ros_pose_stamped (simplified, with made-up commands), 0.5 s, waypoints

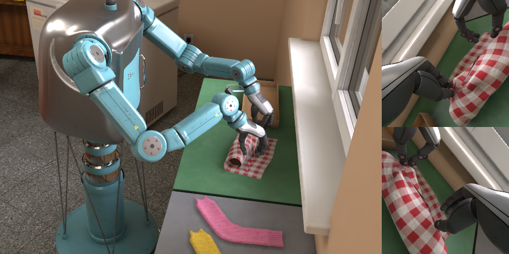R 571 -80 58, 1 0 -100, 98 20 1, 25, tips 15 27 125, 21 67 125, 4 67 125. L 595 74 59, 0 0 -100, -88 47 0, 0, tips 14 -37 125, 21 -49 125, 5 -49 125. Base. Camera 538 -1365 955, -12 84 -54, 99 16 4
right_pose: {position: {x: 0.5709, y: -0.0803, z: 0.0576}, orientation: {x: 0.631, y: 0.776, z: 0.003, w: 0.004}}
right_gripper: {position: 0.0253}
right_thumb: {thumb_x: 0.0152, thumb_y: 0.0268, thumb_z: 0.1247}
right_index: {index_x: 0.0210, index_y: 0.0669, index_z: 0.1252}
right_middle: {middle_x: 0.0037, middle_y: 0.0673, middle_z: 0.1247}
left_pose: {position: {x: 0.5950, y: 0.0740, z: 0.0593}, orientation: {x: -0.514, y: 0.858, z: -0.001, w: 0.002}}
left_gripper: {position: 0.0000}
left_thumb: {thumb_x: 0.0141, thumb_y: -0.0368, thumb_z: 0.1251}
left_index: {index_x: 0.0208, index_y: -0.0492, index_z: 0.1252}
left_middle: {middle_x: 0.0048, middle_y: -0.0485, middle_z: 0.1251}
base: {forward: 0.0000, left: 0.0000, turn_left: 0.000}

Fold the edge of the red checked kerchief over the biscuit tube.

right_pose: {position: {x: 0.5708, y: -0.0802, z: 0.0573}, orientation: {x: 0.631, y: 0.776, z: 0.001, w: 0.002}}
right_gripper: {position: 0.0260}
right_thumb: {thumb_x: 0.0151, thumb_y: 0.0266, thumb_z: 0.1247}
right_index: {index_x: 0.0213, index_y: 0.0672, index_z: 0.1252}
right_middle: {middle_x: 0.0037, middle_y: 0.0674, middle_z: 0.1247}
left_pose: {position: {x: 0.5948, y: 0.0742, z: 0.0589}, orientation: {x: -0.515, y: 0.857, z: -0.001, w: 0.002}}
left_gripper: {position: 0.0272}
left_thumb: {thumb_x: 0.0154, thumb_y: -0.0246, thumb_z: 0.1243}
left_index: {index_x: 0.0215, index_y: -0.0694, index_z: 0.1249}
left_middle: {middle_x: 0.0040, middle_y: -0.0675, middle_z: 0.1254}
base: {forward: -0.0004, left: 0.0005, turn_left: 0.000}
